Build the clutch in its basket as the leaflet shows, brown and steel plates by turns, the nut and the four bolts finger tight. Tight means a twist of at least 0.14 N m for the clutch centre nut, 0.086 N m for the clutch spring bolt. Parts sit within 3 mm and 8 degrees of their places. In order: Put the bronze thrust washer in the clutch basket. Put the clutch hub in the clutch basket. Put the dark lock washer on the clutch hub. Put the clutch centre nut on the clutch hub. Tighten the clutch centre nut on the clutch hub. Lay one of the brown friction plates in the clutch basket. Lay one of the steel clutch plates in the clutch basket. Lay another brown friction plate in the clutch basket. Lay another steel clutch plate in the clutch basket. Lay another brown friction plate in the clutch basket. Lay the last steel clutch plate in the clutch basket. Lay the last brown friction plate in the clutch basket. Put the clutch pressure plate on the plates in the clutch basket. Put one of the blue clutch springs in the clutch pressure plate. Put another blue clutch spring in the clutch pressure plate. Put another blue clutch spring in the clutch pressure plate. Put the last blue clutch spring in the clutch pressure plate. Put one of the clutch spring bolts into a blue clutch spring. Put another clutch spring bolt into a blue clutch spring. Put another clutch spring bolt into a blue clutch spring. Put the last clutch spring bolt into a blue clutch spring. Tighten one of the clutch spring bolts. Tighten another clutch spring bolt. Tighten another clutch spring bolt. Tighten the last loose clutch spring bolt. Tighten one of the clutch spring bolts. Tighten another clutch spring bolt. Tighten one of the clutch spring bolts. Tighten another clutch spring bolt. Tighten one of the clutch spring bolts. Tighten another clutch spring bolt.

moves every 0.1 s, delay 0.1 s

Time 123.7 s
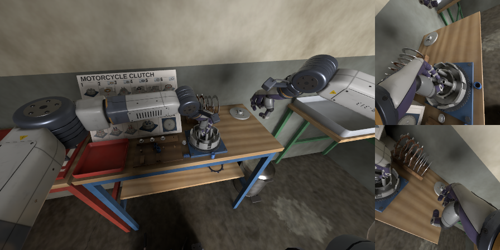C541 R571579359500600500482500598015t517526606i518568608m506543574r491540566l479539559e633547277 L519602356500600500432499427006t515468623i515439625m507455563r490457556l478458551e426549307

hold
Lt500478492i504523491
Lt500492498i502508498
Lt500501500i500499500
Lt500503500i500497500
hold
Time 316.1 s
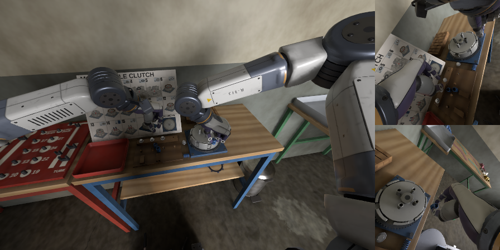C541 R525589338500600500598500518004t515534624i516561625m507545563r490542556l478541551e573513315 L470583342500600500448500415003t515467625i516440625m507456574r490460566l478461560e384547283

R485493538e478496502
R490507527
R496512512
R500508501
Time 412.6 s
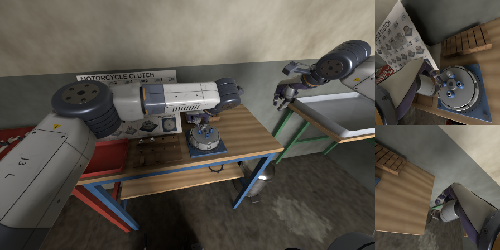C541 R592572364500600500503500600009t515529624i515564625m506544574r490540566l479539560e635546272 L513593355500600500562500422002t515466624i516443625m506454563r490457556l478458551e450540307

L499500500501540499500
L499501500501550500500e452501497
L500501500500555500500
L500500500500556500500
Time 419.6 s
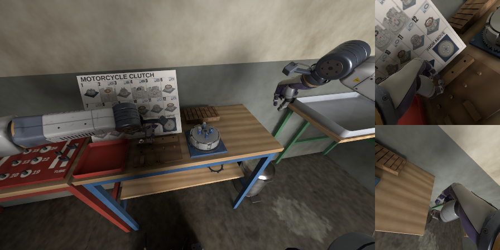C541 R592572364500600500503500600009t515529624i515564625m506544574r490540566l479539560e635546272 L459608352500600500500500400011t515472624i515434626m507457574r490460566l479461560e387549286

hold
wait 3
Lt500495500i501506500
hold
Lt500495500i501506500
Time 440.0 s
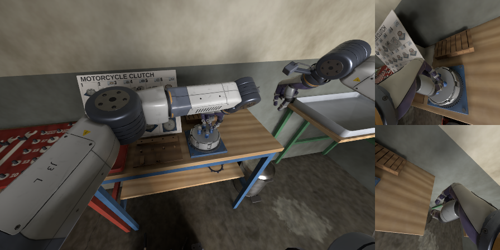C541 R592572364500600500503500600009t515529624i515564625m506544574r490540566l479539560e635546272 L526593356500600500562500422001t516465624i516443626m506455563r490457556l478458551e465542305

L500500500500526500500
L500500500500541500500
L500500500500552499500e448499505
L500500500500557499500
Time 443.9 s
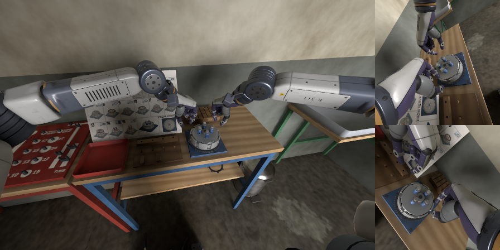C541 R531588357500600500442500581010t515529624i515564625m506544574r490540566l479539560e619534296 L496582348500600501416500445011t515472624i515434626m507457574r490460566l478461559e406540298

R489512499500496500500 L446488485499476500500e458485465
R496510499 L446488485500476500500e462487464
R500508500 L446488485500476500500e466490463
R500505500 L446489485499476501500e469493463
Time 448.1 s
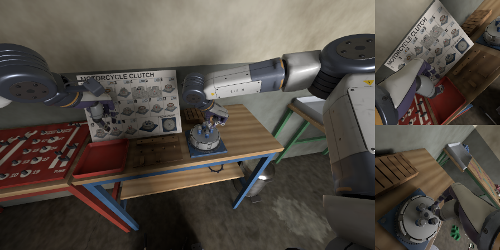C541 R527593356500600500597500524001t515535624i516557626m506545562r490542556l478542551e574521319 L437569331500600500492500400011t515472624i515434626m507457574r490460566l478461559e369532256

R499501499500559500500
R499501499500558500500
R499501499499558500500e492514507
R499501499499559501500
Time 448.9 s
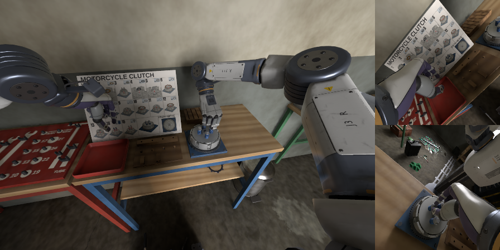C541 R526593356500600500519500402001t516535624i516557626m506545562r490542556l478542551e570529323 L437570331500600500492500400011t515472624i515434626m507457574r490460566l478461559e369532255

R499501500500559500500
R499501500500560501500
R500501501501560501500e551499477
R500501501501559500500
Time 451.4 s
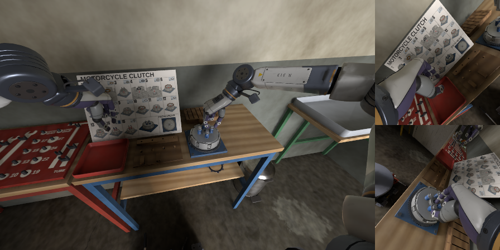C541 R526593356500600500402500480010t515529624i515565625m507544569r490541564l478540556e605529308 L437569331500600500492500400011t515472624i515434626m507457574r490460566l478461559e369532256

R500501501500458499500m500500502l500500502
R500501500500448499500m500500502r500499501l500500502
R499500499500444500500r500499501
R499500499500443500500m499500502e454503522
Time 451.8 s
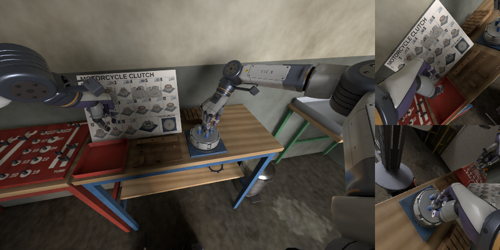C541 R526593356500600501435500424009t515529624i515564625m507543572r490541566l478539559e589533319 L437569331500600500492500400011t515472624i515434626m507457574r490460566l478461559e369532255

R500500499500443499500
R500500499500443499500
R500500500500443499500m500500501e465496508
R500500500500443499500e469485502
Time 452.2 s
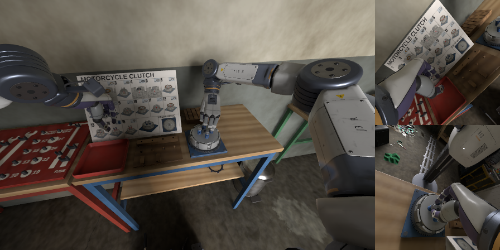C541 R526593356499600500501500400009t515529624i515565625m506543574r490540566l478539559e577534324 L437570331500600500492500400011t515472624i515434626m507457574r490460566l478461559e369532256

R501500500501443499500e475477498
R501499499501443499500e483474494
R501499500501443499500
R501500500500443499500
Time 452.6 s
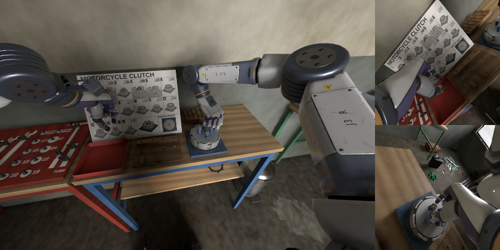C541 R526593356499600500581501441009t515529624i515565625m506543574r490540566l478539559e567524322 L437569331500600500492500400011t515472624i515434626m507457574r490460566l478461559e369532256

R501500501500444499500e511485492
R501500500501444499500
R501499500501444500500
R501500500500444500500
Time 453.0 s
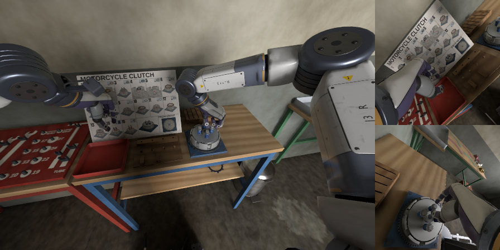C541 R527593356500600500598500519009t515529624i515565625m506543574r490540566l478539559e574519319 L437570331500600500492500400011t515472624i515434626m507457574r490460566l478461559e369532255

R501500500500443500500
R500500500500445500500
R500500501500444500500
R500500501500444500500
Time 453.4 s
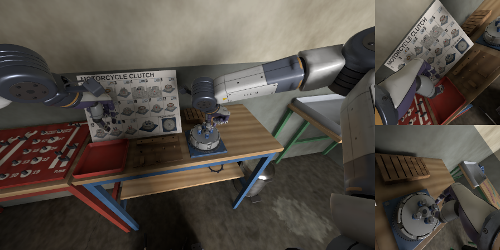C541 R527593356500600500561500579009t515529624i515565625m506543574r490540566l478539559e587519314 L437570331500600500492500400011t515472624i515434626m507457574r490460566l478461559e369532255

R501500500500444501500
R501500500500446501500e545519474
R501500501500451501500
R500500501500455501500
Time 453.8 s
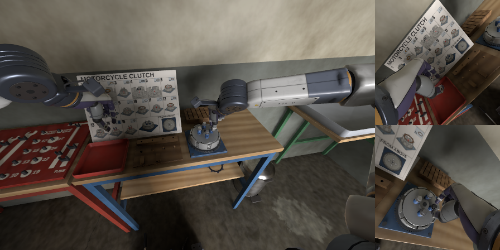C541 R526593356501600500476501597009t515529624i515565625m506543574r490540566l478539559e610528303 L437569331500600500492500400011t515472624i515434626m507457574r490460566l478461559e369532255

R499500502500460501500
R500500502500465501500
R500500502500476501500
R500500501500489501500
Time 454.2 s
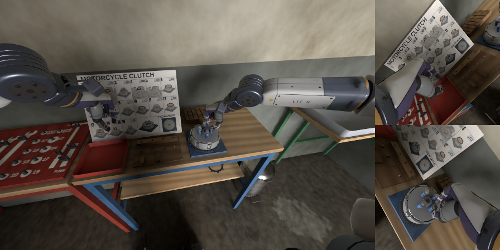C541 R526593356501600501429500570009t515529624i515565625m506543574r490540566l478539559e615533300 L437569331500600500492500400011t515472624i515434626m507457574r490460566l478461559e369532255

hold
hold
hold
Rt500505500i500495500
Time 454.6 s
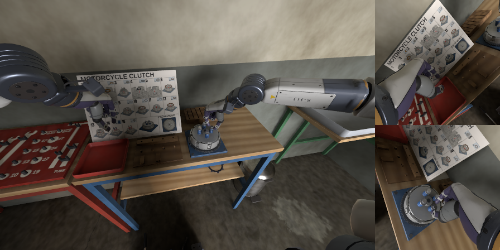C541 R526593357500600500425500566009t515529624i515565625m506543574r490540566l478539559e616534300 L437569331500600500492500400011t515472624i515434626m507457574r490460566l478461559e369532256

hold
Rt500505500i500495500
Rt501500500i501494500
Rt500499500
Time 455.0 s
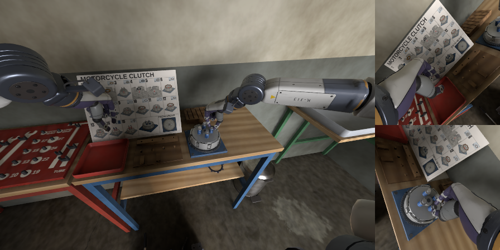C541 R526593357500600500425500566003t515533625i516560626m506543574r490540566l478539559e616534300 L437569331500600500492500400011t515472624i515434626m507457574r490460566l478461559e369532256

hold
Rt501507498i501495498m500500499r500500499
Rt501512497i501491496m500500497r500500497l501500498
Rt501513496i501490496
Rt501513496i502489496m500500497r500500497l501500497
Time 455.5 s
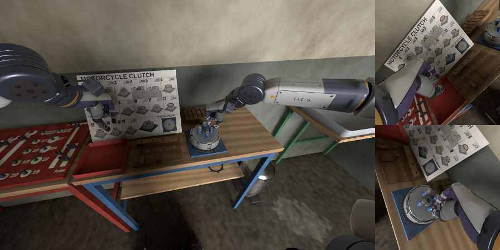C541 R526593357500600500425500566001t515533624i516557625m506543573r490540565l478539559e616534300 L437569331500600500492500400011t515472624i515434626m507457574r490460566l478461559e369532255

Rt501513496i502488496m500500497r500500497
Rt501514496i502487495m500500497l500500498
Ri502486495m500500497r500500497l500500498
hold
R500500500500503500500t501515495m500500497r500501497l501501498e499495499
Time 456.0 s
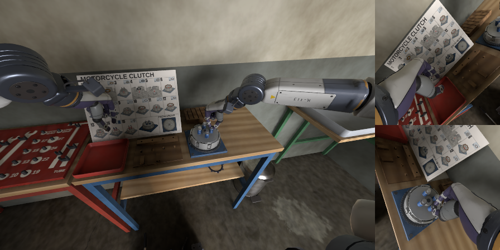C541 R526593357500600500425500566001t515534624i516556625m506544569r490540561l479540555e616534300 L437569331500600500492500400011t515472624i515434626m507457574r490460566l478461559e369532256

R501500500499514500500
R501501500499526500500m500500497r500501497l500501498
R501501500499537500500e493501508
R501501500500542499500i502487495m500500497r500501498l500501498e489506515
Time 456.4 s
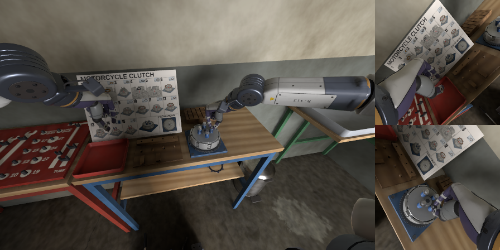C541 R526593357500600499444500583000t514535624i516556625m506544566r490541558l479541553e614531301 L437569331500600500492500400011t515472624i515434626m507457574r490460566l478461559e369532256

R501501500500548499500
R501501500500553499500
R501501499500556500500m500501499r499502499
R501501499499557500500e451484526
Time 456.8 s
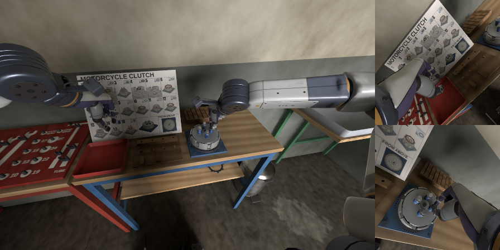C541 R527593357500600500502500600000t514535624i516556625m506544563r490541556l479542551e605530308 L437569331500600500492500400011t515472624i515434626m507457574r490460566l478461559e369532256

R501501499499557499500e447482523
R500501499499557499500
R500501499499557499500e452491516
R500501499499557499500e456491511
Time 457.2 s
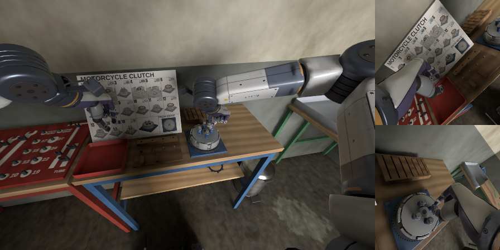C541 R527593356499600500575501567001t514535624i516556625m506545563r490543556l478542551e586524317 L437570331500600500492500400011t515472624i515434626m507457574r490460566l478461559e369532256

R500501499499557499500e460493508
R499501499500556500500
R499501499500557500500
R499501499500556500500e488514508
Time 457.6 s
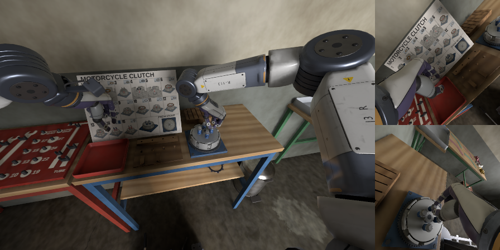C541 R527593356500600500600500490001t514535624i516556625m506545563r490543556l478542551e570522321 L437570331500600500492500400011t515472624i515434626m507457574r490460566l478461559e369532256

R499501500499556500500t503514495
R499501500500556500500
R499501500500557501500e511509501
R499501500500556501500
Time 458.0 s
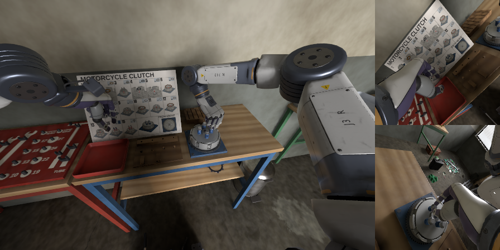C541 R526593356501600499561499421001t515535624i516556625m506545563r490543556l478542551e567528324 L437569331500600500492500400011t515472624i515434626m507457574r490460566l478461559e369532256

R499501501500556500500
R500501501500556500500
R500501501501556500500e540497487
R500501501501556500500
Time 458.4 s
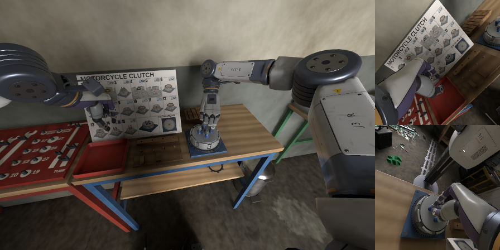C541 R526593356500600499484499401001t515535624i516556625m506545563r490543556l478542551e577530322 L437569331500600500492500400011t515472624i515434626m507457574r490460566l478461559e369532256

R500501501500557500500e549500478
R501501501500557501500
R501501501501551501500e545503474
R501501501501540500500
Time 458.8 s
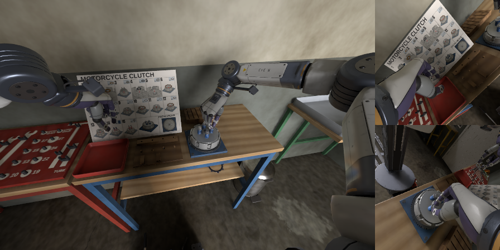C541 R526593356500600499417500444001t515534624i516556625m506545563r490543556l478542551e595529314 L437569331500600500492500400011t515472624i515434626m507457574r490460566l478461559e369532256

R501501501500525500500
R500501501500511500500
hold
R501501500501500500500
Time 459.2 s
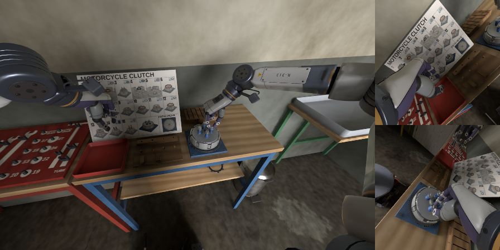C541 R526593357500600499402500482001t515534624i516556625m506545563r490543556l478542551e604528308 L437569331500600500492500400011t515472624i515434626m507457574r490460566l478461559e369532256

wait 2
Rt502510497i502491497
Rt500503499i500497499
Rt500499500i500501500
Rt500496500i499503500
Rt500495500i499504500
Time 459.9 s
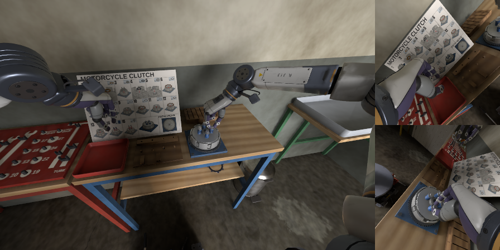C541 R526593356500600500402500482002t514534624i516557625m506545563r490543556l478542551e605528308 L437569331500600500492500400011t515472624i515434626m507457574r490460566l478461559e369532256

hold
Rt500499500
Ri500502500
hold
hold
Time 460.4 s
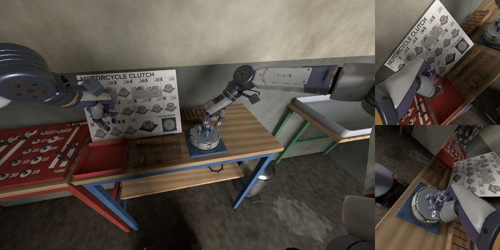C541 R526593356500600500402500482008t514530624i516562625m506545563r490543556l478542551e605528308 L437569331500600500492500400011t515472624i515434626m507457574r490460566l478461559e369532256

R500499500500497500500i499501500m500500502r500499502l500499501
R500499500500486500500i500501500m500497504r501497503l501497503
R500500500500473500500i500501500m500500505r500499505l501498505
R499501500500459500500i500501500m500500504r500499503l500499503
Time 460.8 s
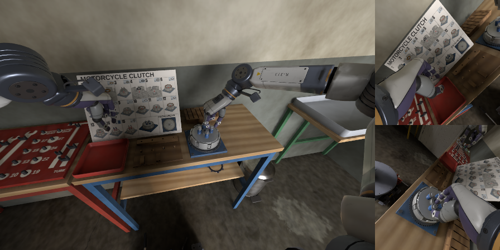C541 R526593356500600500405500469008t514530624i515563625m506543565r490541558l479540553e603529309 L437569331500600500492500400011t515472624i515434626m507457574r490460566l478461559e369532256

R499501500500449500500t501500500m500501507r500501505l500500502
R499500500500444500500r500499505l500500502
R499500499500444500500m500500505r500499505
R499500499500444499500e455501518
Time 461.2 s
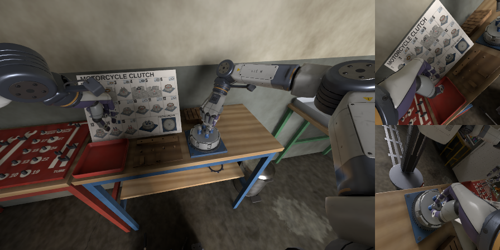C541 R526593356499600500450500413009t515530624i515564625m507544572r490541564l478539556e590533318 L437569331500600500492500400011t515472624i515434626m507457574r490460566l478461559e369532255

R500500499500443499500l500500502
R500500499500443499500
R500500500500442499500e469487503
R500500500500444499500l501500501e474477498
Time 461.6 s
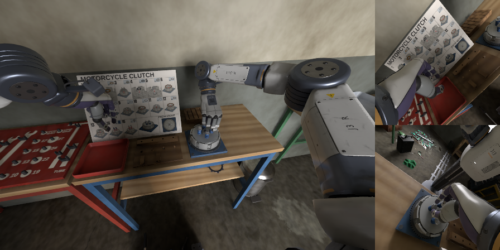C541 R526594356499600500540500408009t515530624i515564625m507544574r490540566l478539558e571532324 L437570331500600500492500400011t515472624i515434626m507457574r490460566l478461559e369532255

R501499500500444499500m500500501l501500501e482473494
R501499499501443500500
R501500500501443500500e503482492
R501500500500444500500
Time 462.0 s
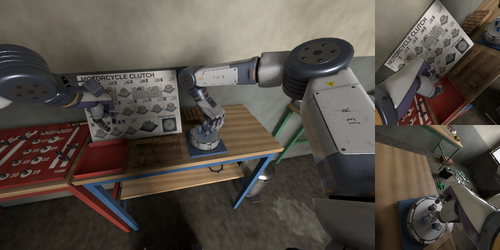C541 R527594356499600500590501456009t515530624i515564625m507544574r490540566l479539559e567525323 L437570331500600500492500400011t515472624i515434626m507457574r490460566l478461559e369532256

R501500501500444500500
R500499500500443500500e525487488
R501500500500443500500
R501500500501444500500e541500487
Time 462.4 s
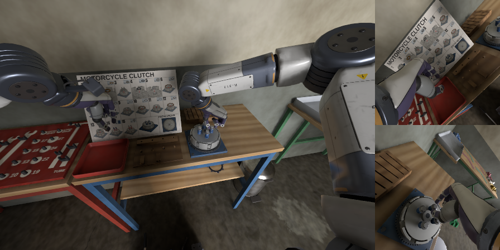C541 R527593356500600499589501546009t515530624i515564625m507544574r490540566l479539559e577518317 L437569331500600500492500400011t515472624i515434626m507457574r490460566l478461559e369532256

R500500501501444501500
R500500501500444501500
R501500500500444501500
R500500500500444501500e550516474
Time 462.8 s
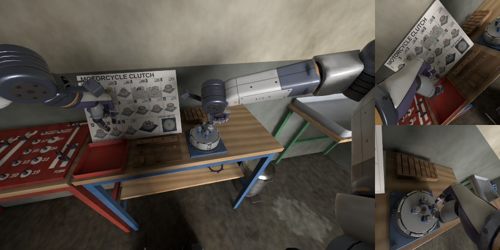C541 R527594356500600499527501596009t515530624i515564625m507544574r490540566l479539559e597523310 L437570331500600500492500400011t515472624i515434626m507457574r490460566l478461559e369532255

R500500500500445501500
R500500501500450501500
R501500501500454501500
R501500502500459501500e518513488
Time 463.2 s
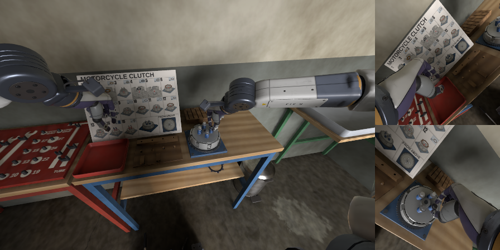C541 R526593356501600499462501592009t515530624i515564625m507544574r490540566l479539559e610528303 L437569331500600500492500400011t515472624i515434626m507457574r490460566l478461559e369532256

R500500502500465502500
R500500502500475502500
R500500501500488501500
hold
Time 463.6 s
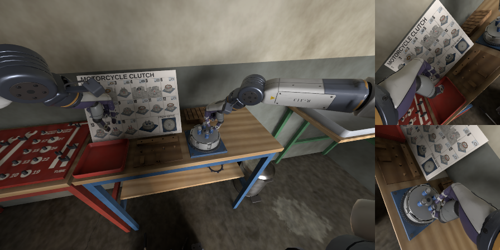C541 R527594357500600500425500567009t515530624i515564625m507544574r490540566l479539559e616534300 L437570331500600500492500400011t515472624i515434626m507457574r490460566l478461559e369532255

hold
hold
Rt500504500i501495500
hold
Ri501495500
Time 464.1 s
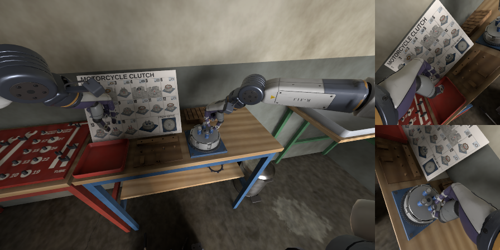C541 R527594357500600500425500567004t515533624i516561626m507544574r490540566l479539559e616534300 L437570331500600500492500400011t515472624i515434626m507457574r490460566l478461559e369532255

Rt500504500i500495500
Rt500499500
Rt500504499i500495498m500500499r500500499
Rt500507498i501492497m500500497r500500497l500500498
Rt501509497
Rt501512497i502490497m500500497r500500497l500500497
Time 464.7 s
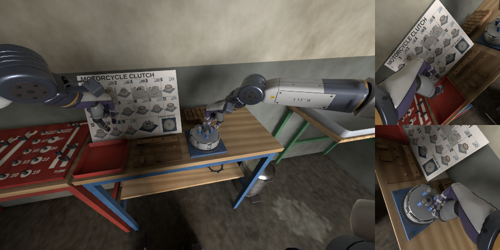C541 R527594357500600500425500567002t515534624i516557625m507544573r490540565l479539559e616534300 L437570331500600500492500400011t515472624i515434626m507457574r490460566l478461559e369532255

Ri502489496m500500497r500500497
Rt501513496i502487495m500500497r500500497l501501498
Rt501513496i502486495m500500497r500500497l501501498
hold
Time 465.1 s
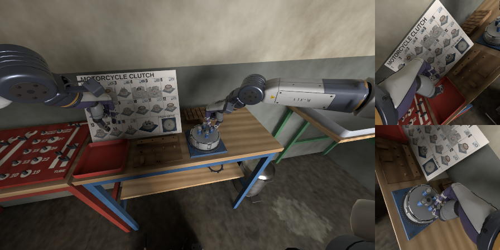C541 R527594357500600500425500567001t515535624i516557625m507544569r490540561l479540556e616534300 L437570331500600500492500400011t515472624i515434626m507457574r490460566l478461559e369532256

Rt501514495m500500497r500501497l500500498
R500501500500506500500
R500501500500518500500m500500497l500500498
R500501499500530499500m500500497r500501498l500501498
R500501499500540499500e490502511
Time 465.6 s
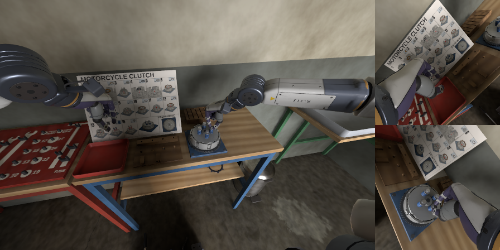C541 R526594357500600500433500574000t515535624i516557625m507544566r490541558l479540553e615532300 L437570331500600500492500400011t515472624i515434626m507457574r490460566l478461559e369532256

R501501500500545500500
R501502500499550500500m500501499r499501499l500501499
R500502500499554499500
R500502499500556499500
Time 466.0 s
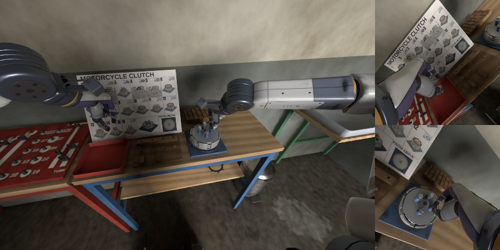C541 R527593357499600499500501600001t515535624i516557625m507545563r490542556l478542551e603529309 L437569331500600500492500400011t515472624i515434626m507457574r490460566l478461559e369532256

R500502499500557499500e450485526
R500502499499557499500e447486523
R500501499499558499500
R500502499499558499500e453491514
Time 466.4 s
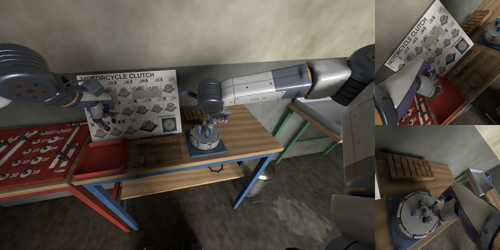C541 R527593356499600500565500576001t514535624i516556625m507545563r490542556l478542551e588525316 L437569331500600500492500400011t515472624i515434626m507457574r490460566l478461559e369532256

R500502499499556500500e457489509
R499501499499556500500
R499502499499556500500e470499506
R499502500499557500500t503515495r500501500e476501504
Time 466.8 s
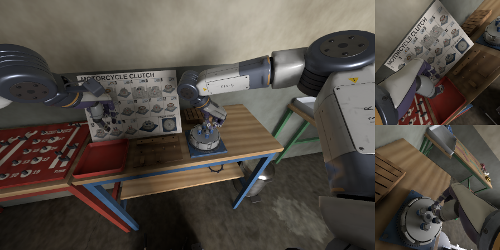C541 R527594356500600500600500503001t514535624i516556625m507545563r490542556l478542551e572522321 L437570331500600500492500400011t515472624i515434626m507457574r490460566l478461559e369532256

R499501500500557500500
R499501500499557501500
R499502500499556501500
R499502501500557501500
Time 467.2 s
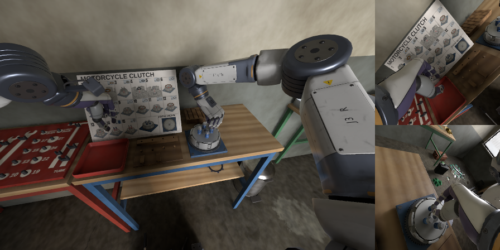C541 R527593356501600500571499429001t515535624i516556625m507545563r490543556l478542551e565525323 L437569331500600500492500400011t515472624i515434626m507457574r490460566l478461559e369532255

R499501501500556500500
R500501501500556500500
R500502501501557501500
R500502501501557501500
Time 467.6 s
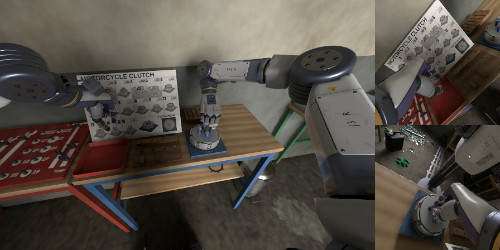C541 R526593356501600499496499400001t515535624i516556625m507545563r490543556l478542551e574529323 L437569331500600500492500400011t515472624i515434626m507457574r490460566l478461559e369532255

R500502501500557501500e550502481
R500502501500557500500e551503477
R501502501501555500500t504515495e550503474
R501501501501546501500
